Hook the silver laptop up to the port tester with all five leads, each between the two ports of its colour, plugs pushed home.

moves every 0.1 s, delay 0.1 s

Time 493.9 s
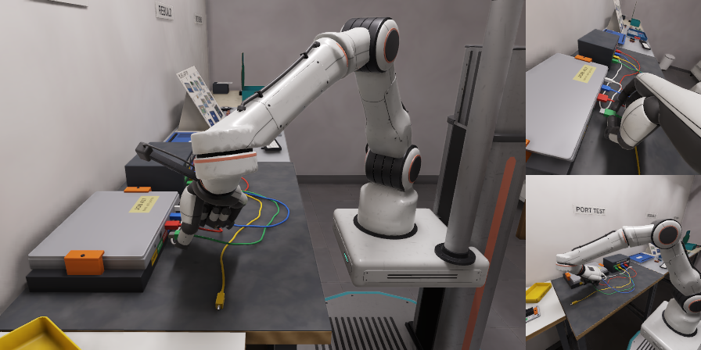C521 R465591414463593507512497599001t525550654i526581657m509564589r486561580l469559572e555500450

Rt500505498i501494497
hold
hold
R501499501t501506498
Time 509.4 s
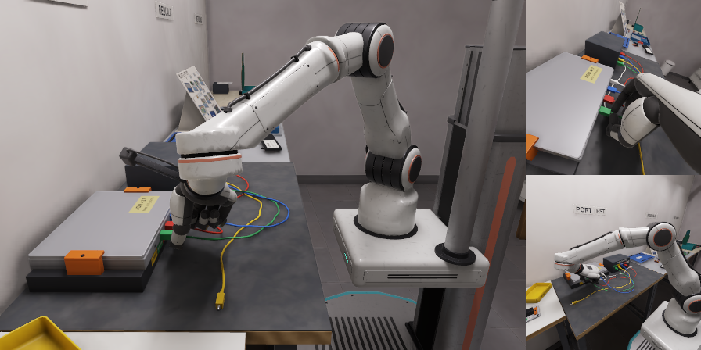C521 R462591414467594509508494599000t523555654i526579656m509562600r486558589l470557580e552503448

R502497500t502490502m499500503r500500503l500500502
R505494499500499499500t501495500m500500503r500500503l500500502
R512489497500494499500t500499500m500500503l500499502
R517486494499488499500r500499502
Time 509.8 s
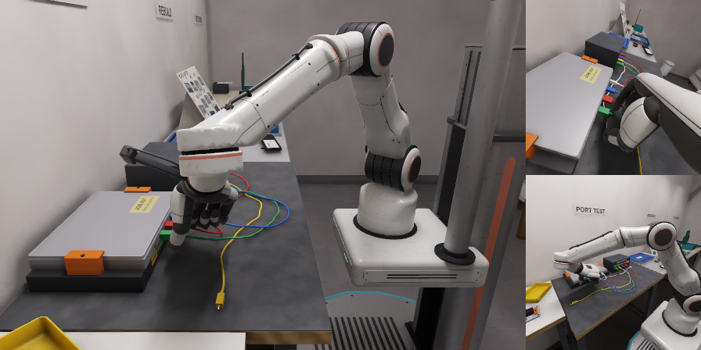C521 R463590414468594508506493600008t525545655i525587656m509562603r486558592l469557583e552502448

R518487491499480498500m500500502l501499501
R516491489498474497500m500500501
R515494487498471497500l501500501
R515495487498470498500
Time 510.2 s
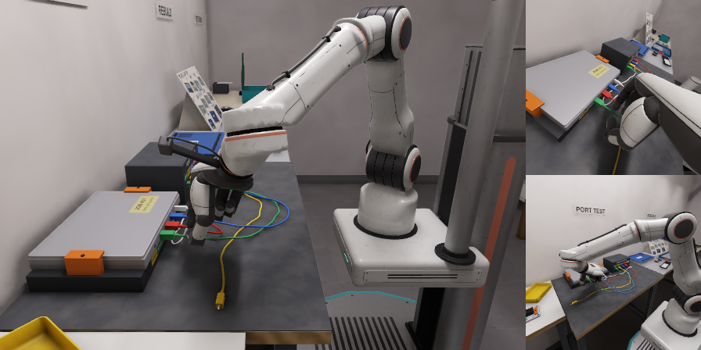C521 R469586409470595498479495598008t524546655i525588656m509562605r486557594l470556584e563495456

R514497486497470498500
R514499485496470499500
R513500484496470500500
R513501483496471500500
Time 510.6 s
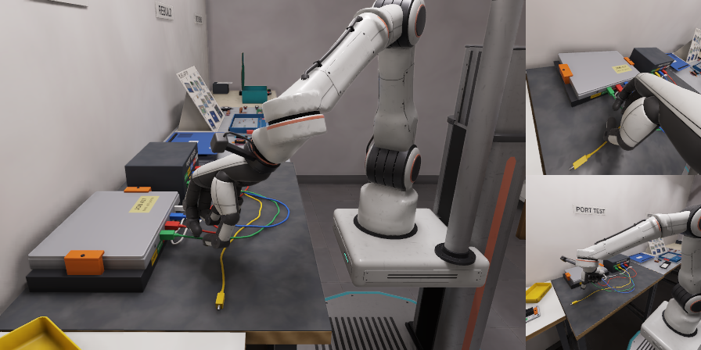C521 R477585401478596481434500575008t524546655i525588656m509562605r486557594l470556585e573489467

R512503482496471501500
R511505482495470502500
R511508481495471502500
R510510480495472503500
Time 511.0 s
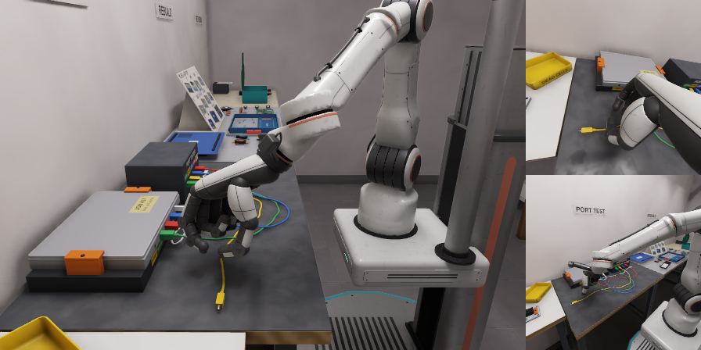C521 R482588392489594468408502539008t524546655i525588656m509562605r486557594l470556585e581487477

R509513481496477503500
R506514485497484502500
R503512490498492501500
R500507496498498500500
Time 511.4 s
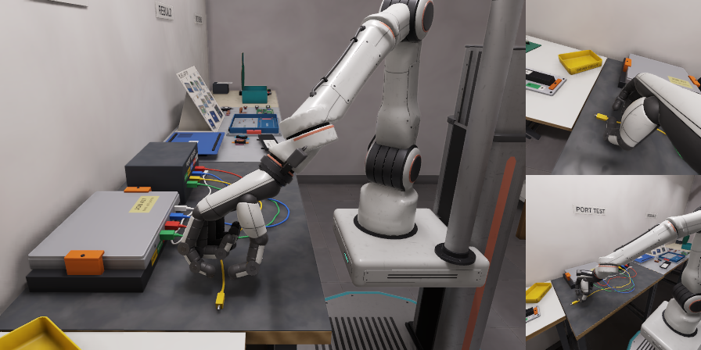C521 R486593383496593462400500509008t524546655i525588656m509562605r486557594l470556585e582486479

R500503499
hold
hold
hold
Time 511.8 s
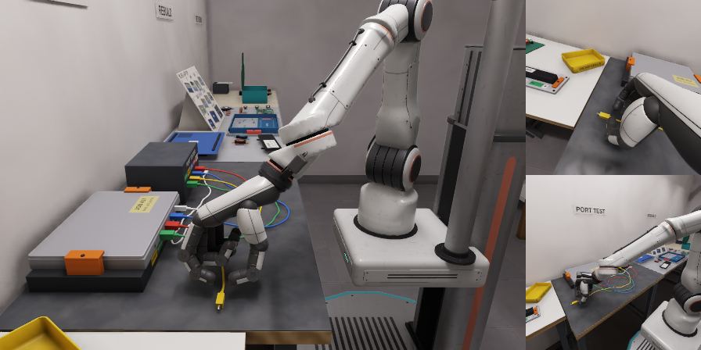C521 R487595383497592461400500509008t524546655i525588656m509562605r486557594l470556585e581486478

hold
hold
R499499501
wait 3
R500502499
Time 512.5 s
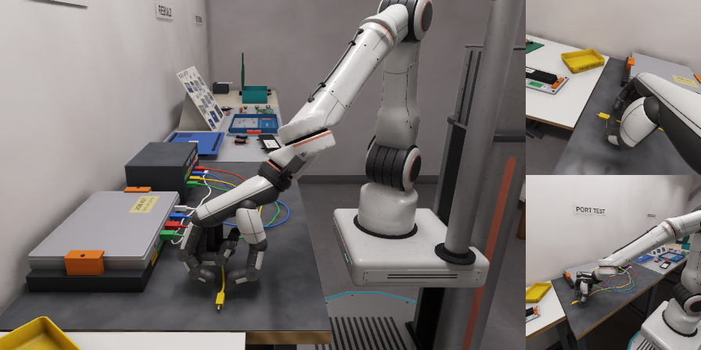C521 R486595383497592461400500509008t524546655i525588656m509562605r486557594l470556585e581486478

R500506496500501500500
R500509494500502500500
R500510494
R500510496
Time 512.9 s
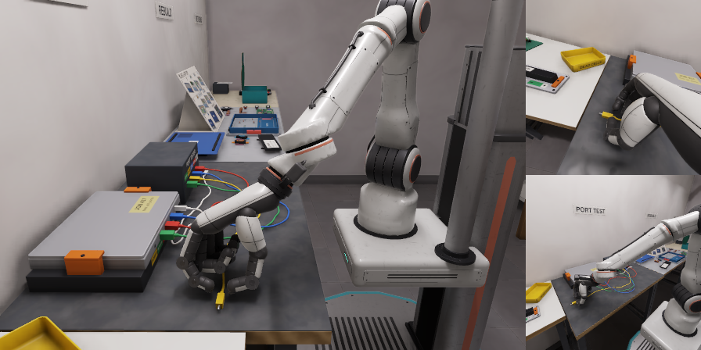C521 R486598380496592461401500511008t524546655i525588656m509562605r486557594l470556585e579487475

R500509498
R501506500
R501504501
hold
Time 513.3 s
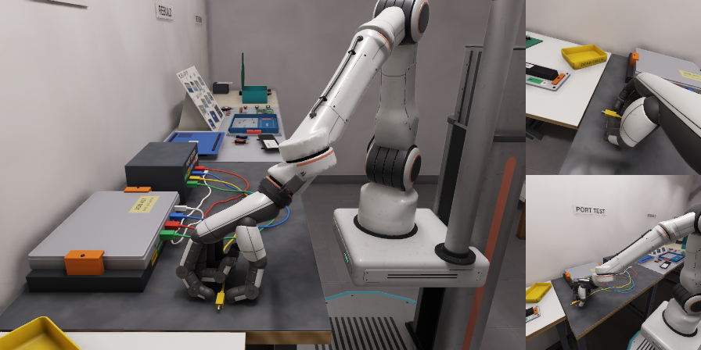C521 R486601379496592461401500511007t525546654i525588656m509562605r486557594l470556585e577487473

hold
Rt500502501i500498501
Rt500504501i500496501
Ri500495500
Rt499504500i500495500
Rt499503500i500495500
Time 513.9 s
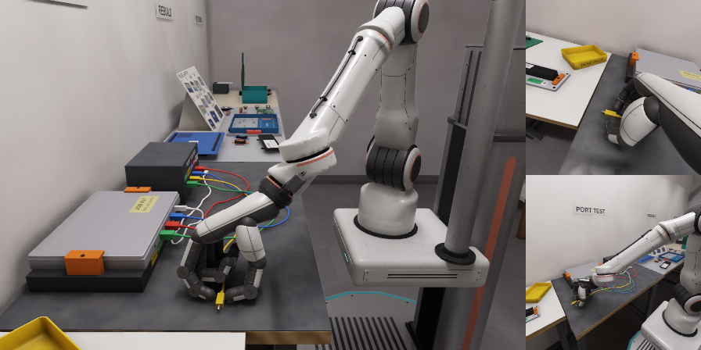C521 R486601379496592461401500511004t525548655i525585657m509562605r486557594l470556585e577487473

Ri500495500
Rt499503500i500495500
Rt499504500i500499500
Rt500502499i501498499r500500499l500500499
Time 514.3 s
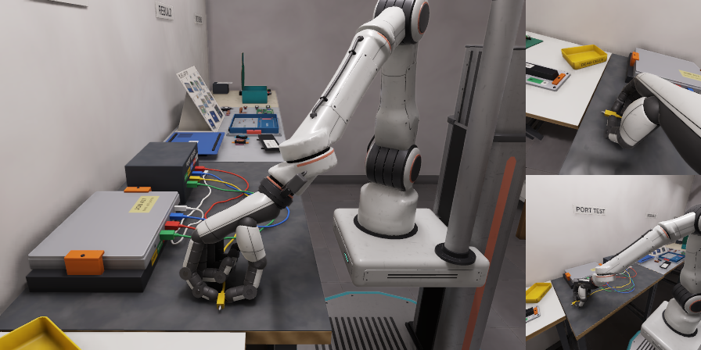C521 R486601379496592461401500511000t525550654i526581657m509562605r486557594l470556585e577487473

Rt500506497i501493496m500500496r500500496l500500497
Rt501511495i502488494l501500496
Rt501512495i502488494m500500495r500500496l501501496
Rt501513495m500500495r500500496l501501496
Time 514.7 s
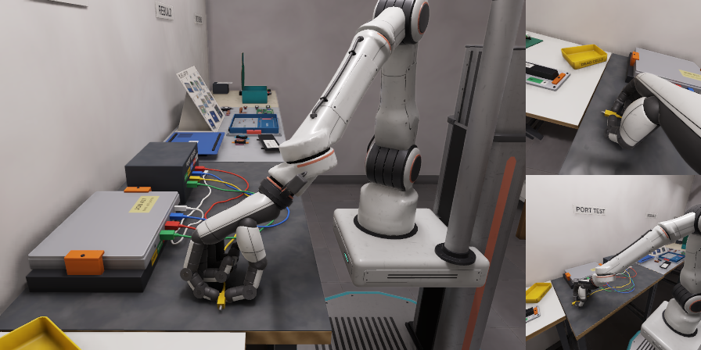C521 R486601379496592461401500511000t525551653i526579656m509562602r486557591l470556582e577487473

Rr500500496
Rm500500496r499501496l500501497
Rm500500496r499501496l500501497
R499502501
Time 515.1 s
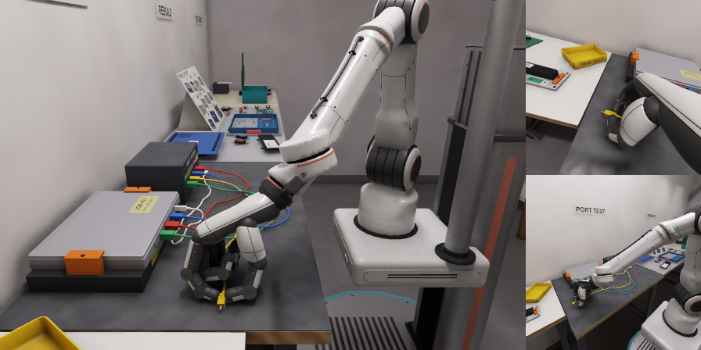C521 R486601379496592461401500511000t525551654i526579656m509562597r486557586l470557578e577487473

R499497502m500500496r500501496l500501497
R499491503m500501496l500501497
R498482505501504501500t501510496i502490495r500501497
R496475507503508502500t500506498i501493497m500501497r500502498l500501498
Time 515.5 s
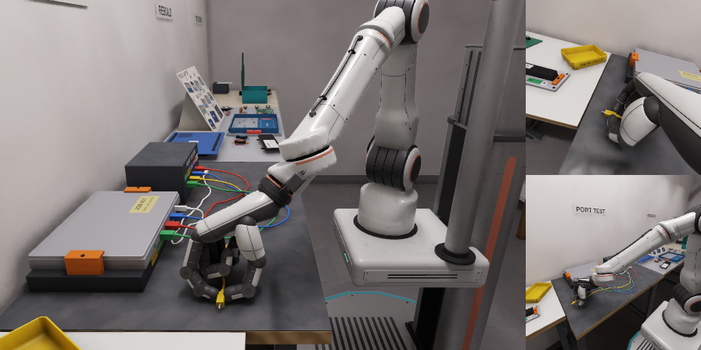C521 R486600380496592461401500511000t525551654i526579656m509562592r486558582l469559574e578487474

R494475510507515503500t500505498i501494497m500502498
R493479513510522504500t500507497i501493496m500501499r499502499
R493484513511526504500t501508497i502492496r499502499
R492488513511527504500t501510496i502490495
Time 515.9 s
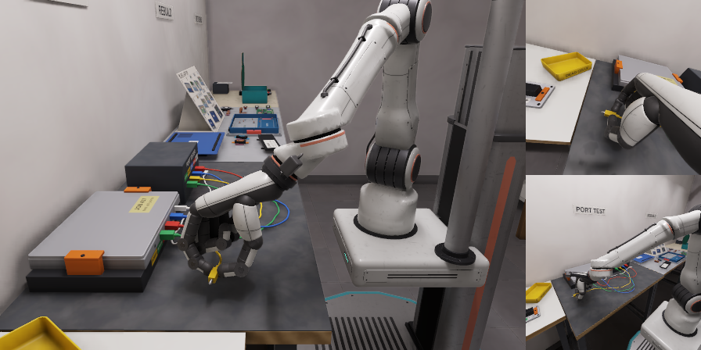C521 R483590384484595471405494532000t525551654i526579656m509564589r486560580l469560572e579487473

R491491513509527505500t501511495i502489494
R492494513508527505500t501512494i502488493
R492496513507528506500
R491498512506529506500
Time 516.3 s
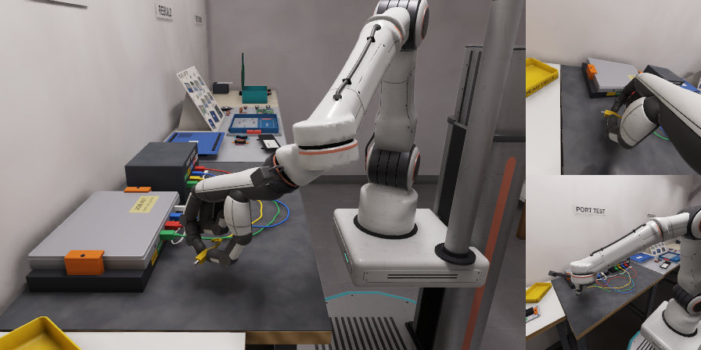C521 R478586391471595493426482564000t525551654i526579656m509564589r486561579l469560572e573491461

R491499512504529507500
R491500512503528507500
R491501511501528507500
R490503511500529508500
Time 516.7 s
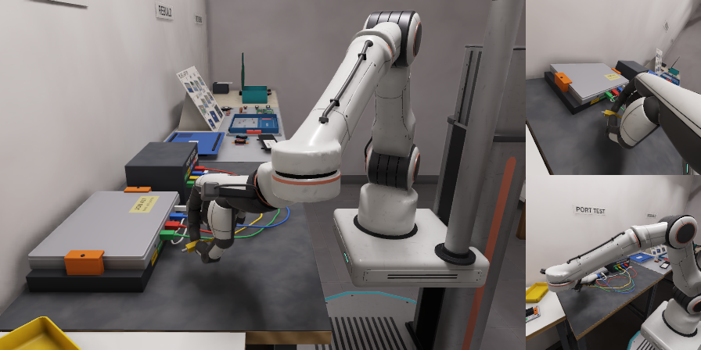C521 R474585397462592512460472587000t525551654i526579656m509564589r486561579l469560572e564499446

R489504512499528508500
R488507512498526507500
R486511512498517505500
R485514511500507502500
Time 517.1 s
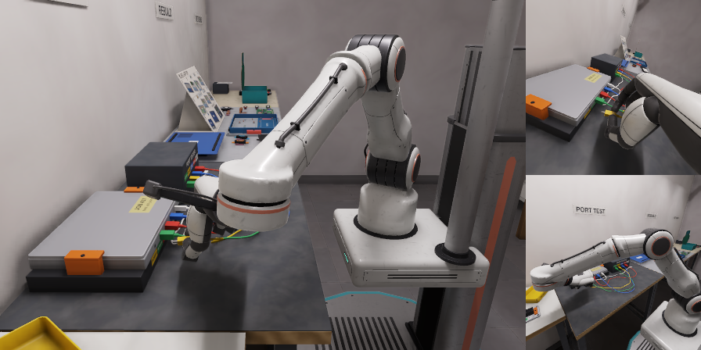C521 R469586402460588526502472596000t525551654i526579656m509564589r486561579l469560572e553509436

R490510508500502500500
R495506504
hold
Rt501508497i502491496
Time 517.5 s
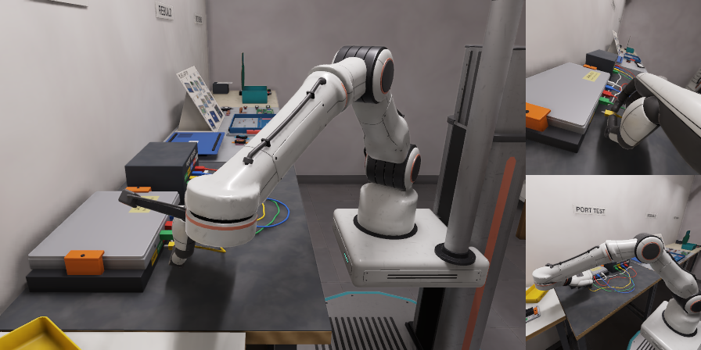C521 R464591405461588529509472596000t525551654i526579656m509564589r486561579l469560572e549513434

Rt501504498i501495497
hold
hold
Rt500505498
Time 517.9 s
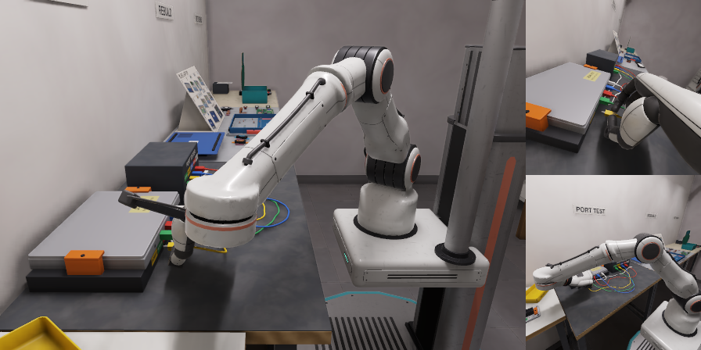C521 R464591405461588529508473596000t525551654i526579656m509564589r486561579l469560572e549513434

hold
R502499501
hold
hold
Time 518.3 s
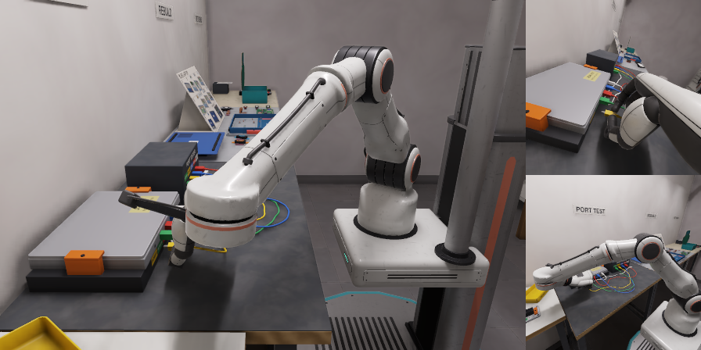C521 R464591405461588529508473596000t525551654i526579656m509564589r486561579l469560572e549513435

hold
R499499501t501508497i502492496m500500501l501499501
R497499501t501510496i502491495
R495498501i502490495
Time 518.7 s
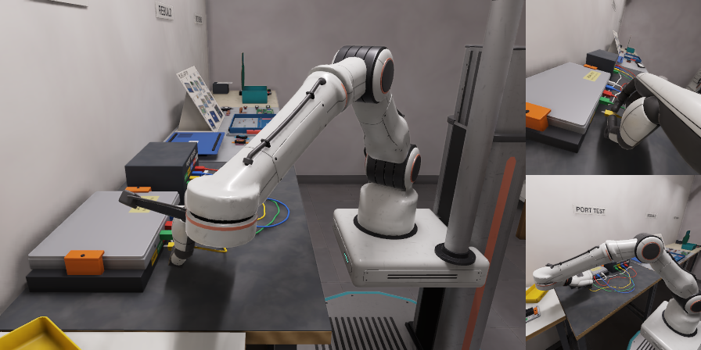C521 R464591405461588529508473596000t525551654i526579656m509564589r486561579l469559572e549513435

R494498501499500500500t501510496
R495498501m500500499
R497498501
R499499501
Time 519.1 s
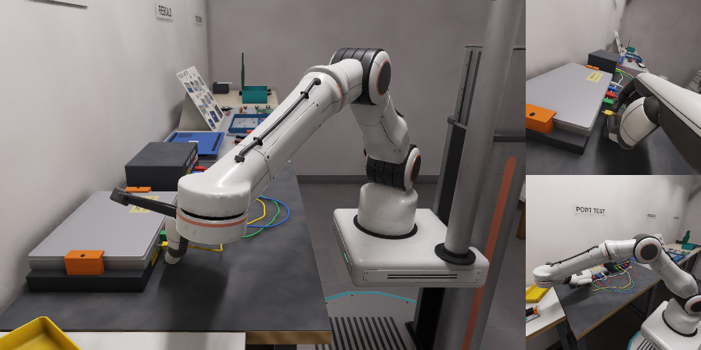C521 R461591405461588528509473596000t525551654i527579656m509564589r485561579l469559572e548514434

hold
hold
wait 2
R500499501499500500500
R499499501499500501500
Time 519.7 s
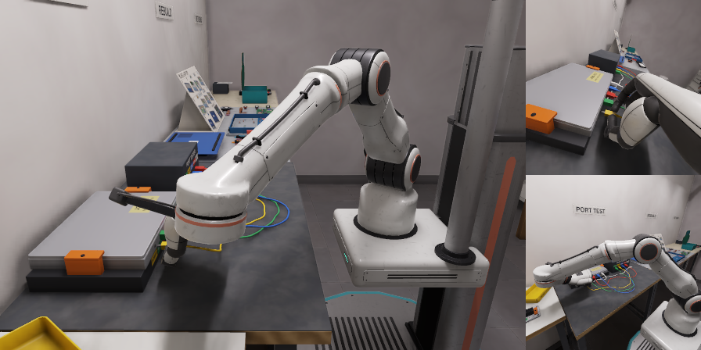C521 R461591405461588528508473596000t525551654i527579656m509564589r485561579l469559572e548514434

R498499501
hold
R499499501
R499499501
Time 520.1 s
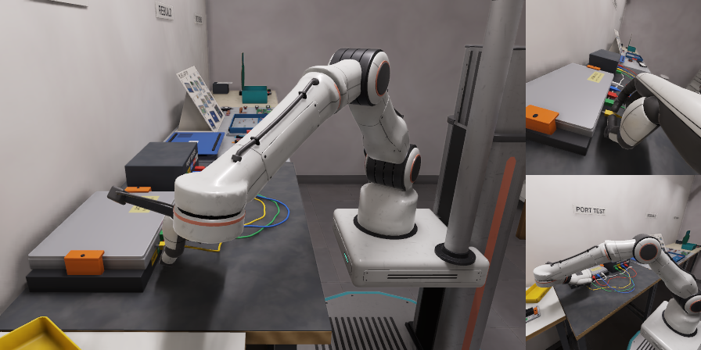C521 R460591405461588527509474596000t525551654i527579656m509564589r485561579l469559572e547514434

R498499501
hold
Rt502512495i502488494
Rt502515493i502486492
Rt503517492i503483491
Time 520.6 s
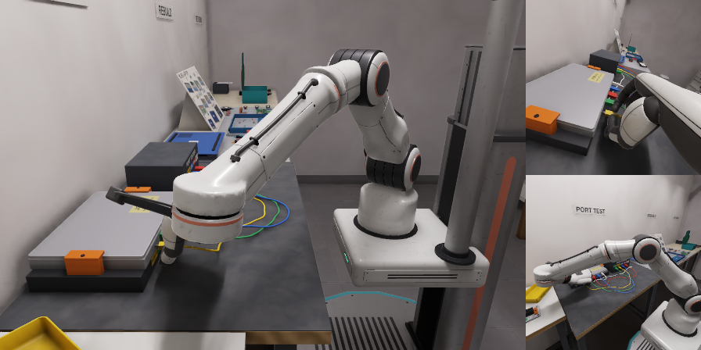C521 R460591405461588527509474596000t525551654i527579656m509564589r485561579l469559572e547514434

Rt503519491i504481489
Rt503521489i504479487
Rt504523488i505479486
R498500501
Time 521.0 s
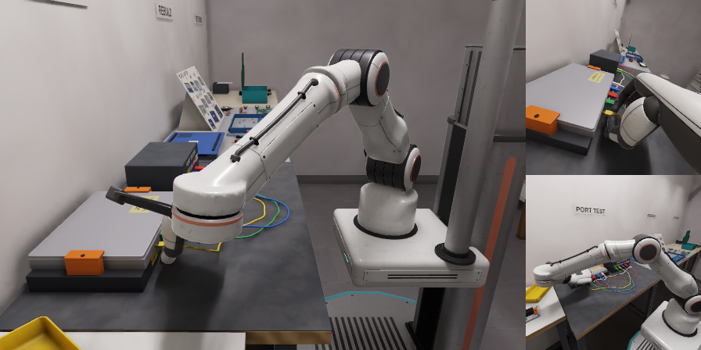C521 R460591405460588527509474596000t525552654i526579657m509564589r485561579l469559572e547514434

R497500501500500501500i504478486
R497499502
R496499502
R495499501499499501500
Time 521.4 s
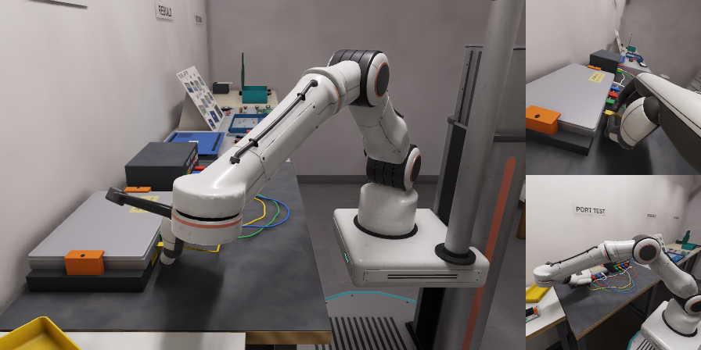C521 R459591405460587527509474596000t525552654i526579657m509564589r485561579l469559572e547515434

R495500501
R494499502500500501500
R494500502
R494500502
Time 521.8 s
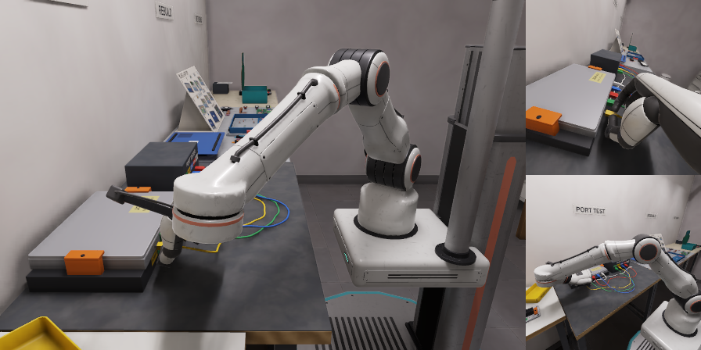C521 R458591405459587527509475596000t524552654i526579657m509564589r485561579l469559572e547514434

R493500502
R492500502
R491500502t505522488l500501500
R493501502
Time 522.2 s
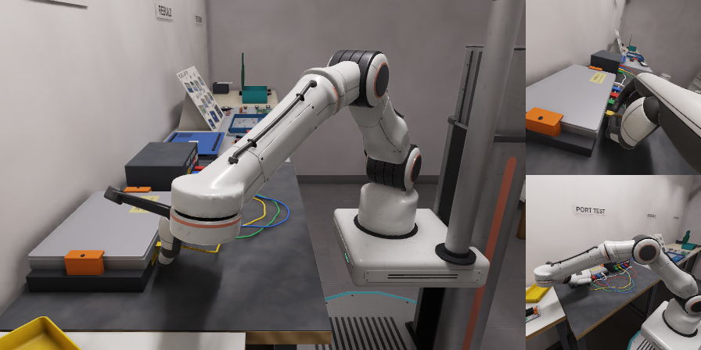C521 R458591405458587527509475596000t522552654i526579657m509564589r485561579l469559572e546515434

R495500502
R495500502
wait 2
R494500502
hold
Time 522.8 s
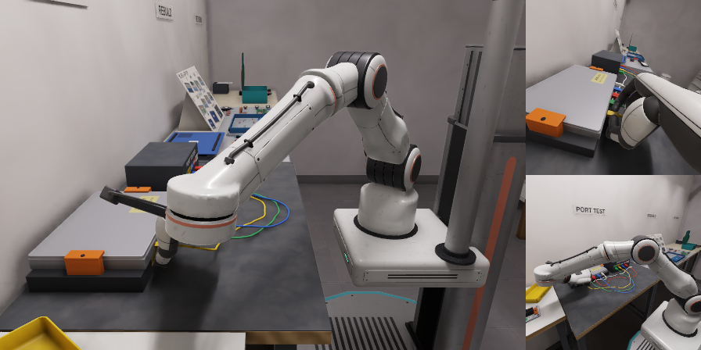C521 R457591405458587527509475596000t522553653i526579657m509564589r485561579l468560572e546515434

R493500502
R493500502
R493500502
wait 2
R497500501t503511496i502488494
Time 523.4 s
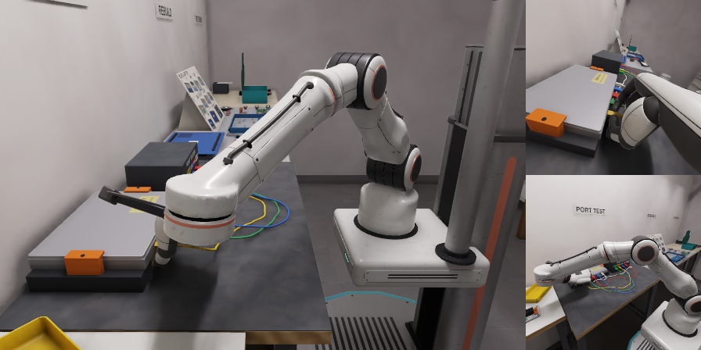C521 R456591405458587527509475596000t522553653i526579657m509564589r485561579l468560572e546516434

R500499501t501500500i500499500
R501499501t500499500i500501500
Rt500498500i500502500
R502497502t500498500i500502500
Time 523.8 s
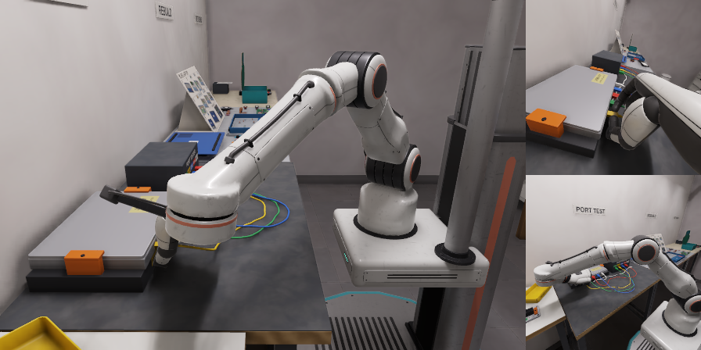C521 R456591405458587527509475596000t521551653i526581657m509564589r485561579l468560572e546515434

R507493505t501497500i500502500
R515485513t501495500i499506499m500499506r500498505l501497503
R521478522t502495500m500499508l500498503
R525474536t503499500m500499508r500497510l500499506
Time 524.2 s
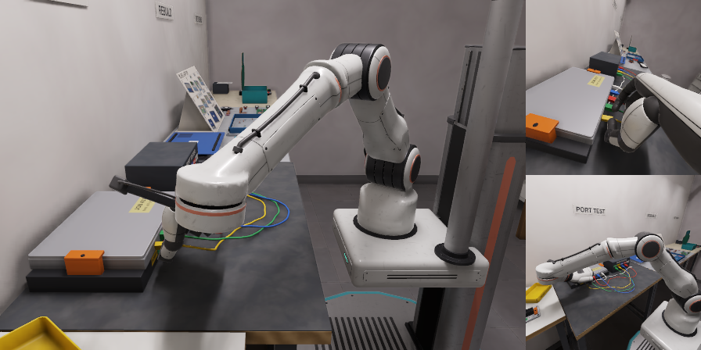C521 R459588407458587527509474596009t522544655i526584657m509563590r486560580l468559573e548512436

R527474547500501500500t503503499m499500509r500499506l501499504
R526477552t501504500m499499507r500500505l502497505
R523480554m500499505r500500503l501498505
R519483557i500499500m500500503r500500503l501499505
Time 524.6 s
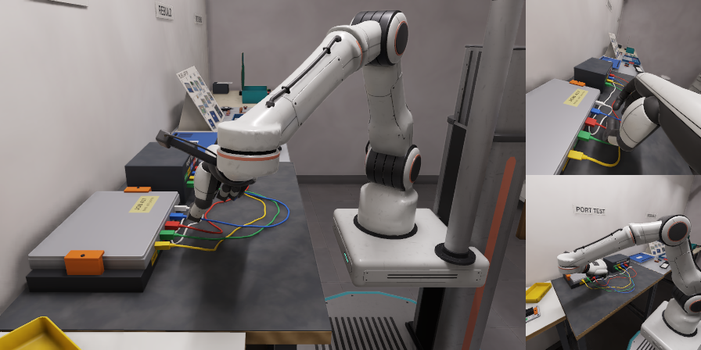C521 R471577428458587526509476597008t525545654i525588656m509562602r486558590l469555580e560497452

R517485560m500501503r500500503l501500503
R514489559501502499500r500499502l501500502
R511491560499503498500i500499500m500500501
R507494559495504492500
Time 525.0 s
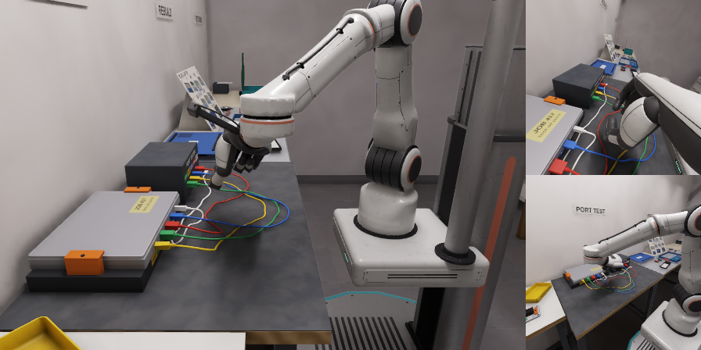C521 R477572453459587526509476597007t525547654i525588656m509562605r486557593l470555584e572489470

R504496557490504486500
R501498553485502483500
R499500549482499482500
R498501545480495484500
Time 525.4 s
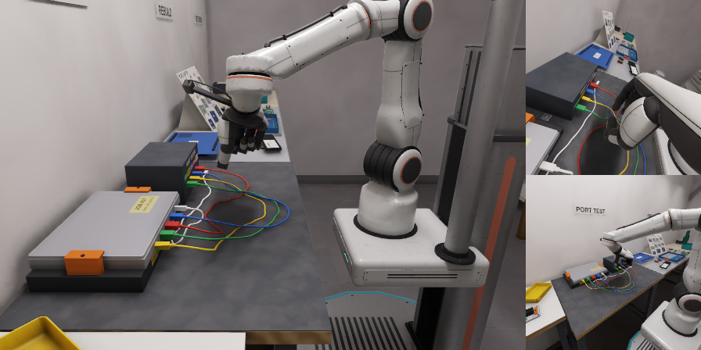C521 R479571475479597509509492599007t524547654i525587657m509561605r486557594l470555585e582486482

R496503544478492486500
R495504542478489491500
R493506541478487495500
R493507541479485500500
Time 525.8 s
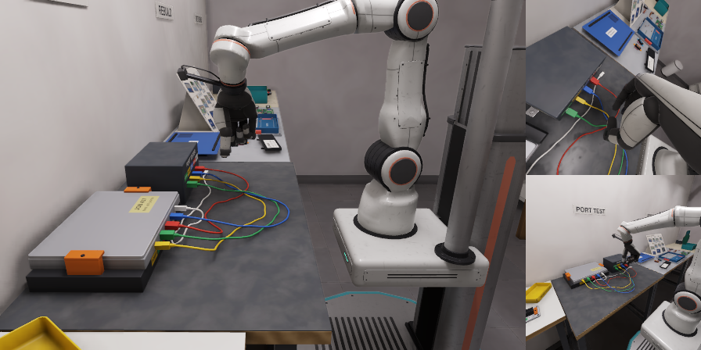C521 R478574491499597475496525597007t524547654i525587657m509561605r486557594l470555585e586486485

R491510542480482505500
R490511542482481510500
R489512541486480515500
R488513538491481518500
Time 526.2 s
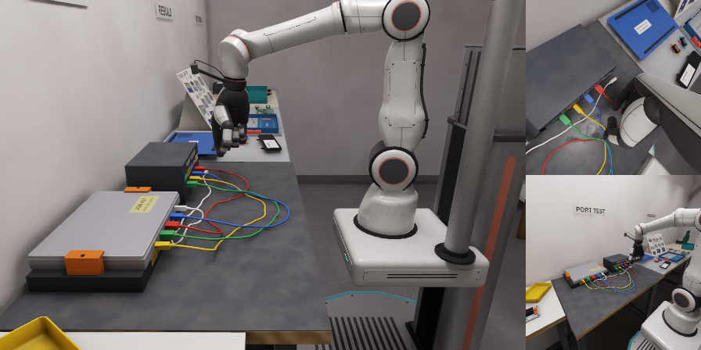C521 R474578507504585447469551580007t524547654i525587657m509561605r486557594l470555585e584486486

R488514535495482521500
R488514532500483523500
R488514530506485523500
R488514527511487522500
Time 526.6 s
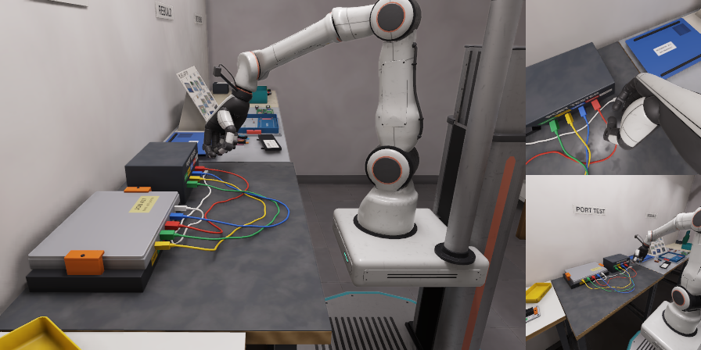C521 R467583521496581441434542562007t524547654i525587657m509561605r486557594l470555585e580486490

R487515522514489521500
R488514518515490518500
R490513512515492513500
R492511506513495509500
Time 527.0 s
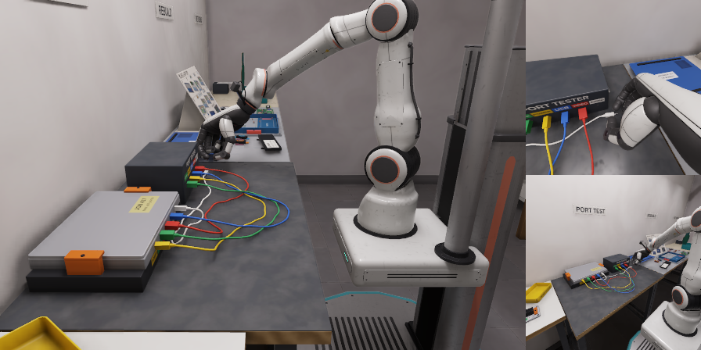C521 R461590531483588455416510553007t524547654i525587657m509561605r486557594l470555585e579487492

R494509501507498504500
R496505499503499502500
hold
hold
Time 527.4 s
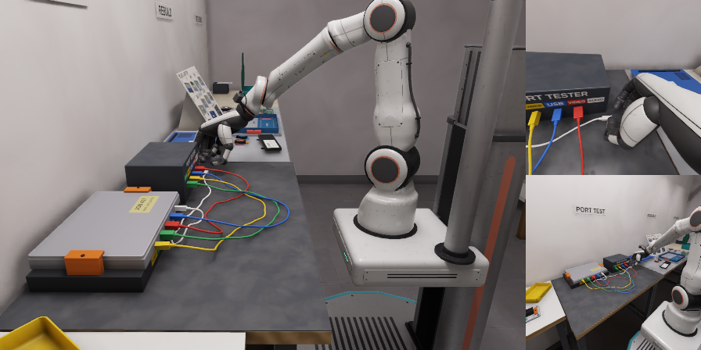C521 R458593532479591463413500549007t524547654i525587657m509561605r486557594l470555585e578487493

hold
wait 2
R500500499
hold
hold
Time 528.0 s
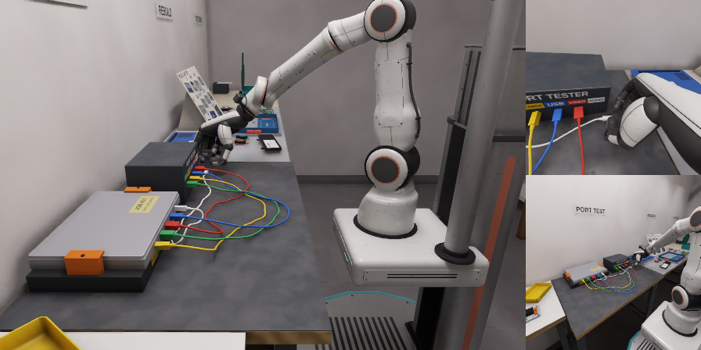C521 R458593532479591463413500550007t524547654i525587657m509561605r486557594l470555585e578487492

hold
R500504497
R499509495
R499512495
R499511496
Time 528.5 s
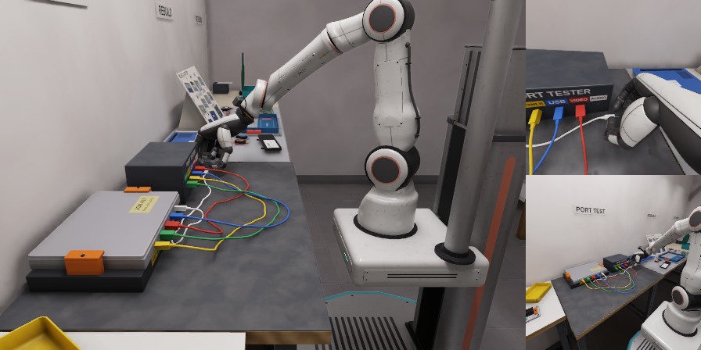C521 R458596530479591463413500550007t524547654i525587657m509561605r486557594l470555585e577487493

R500509497
R500506499
hold
R501500500
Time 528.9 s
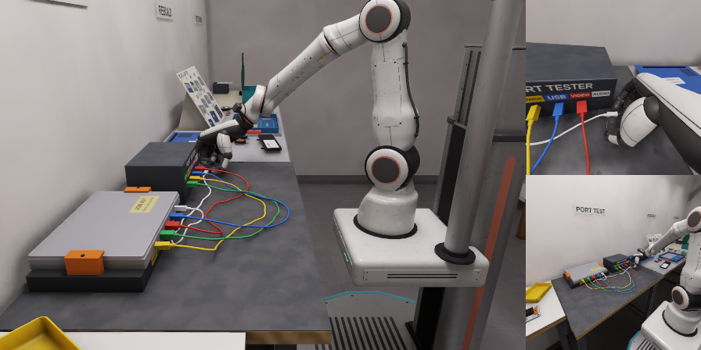C521 R458600530479591463413500550007t524547654i525587657m509561605r486557594l470555585e575487494

hold
hold
Rt500502500i500497500
Rt500504500i501495500
hold
